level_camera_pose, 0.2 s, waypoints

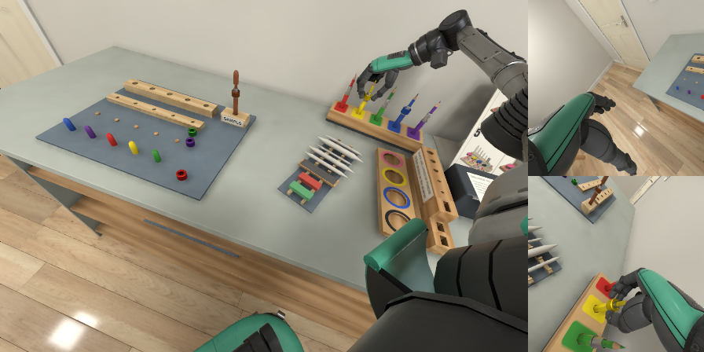R 365 291 611, 6 99 12, -90 0 43, 20, tips 15 29 124, 24 65 125, 6 64 125, -10 40 66, -21 40 59. L -451 -83 95, 0 100 0, 76 0 -65, 96, tips 15 12 123, 21 -106 124, 4 -106 125, -13 -107 122, -28 -104 102. Base. Head -32 39. Camera 1207, 9 76 64, 99 -12 0
R591573403506599512410500543020t500500500i500500500m500500500r500500500l500500500 L387479274500600500576500435096t500500500i500500500m500500500r500500500l500500500 B500500500 E500500

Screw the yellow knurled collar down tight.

R591573403508599510422500563013t500502500i500496500m500497500
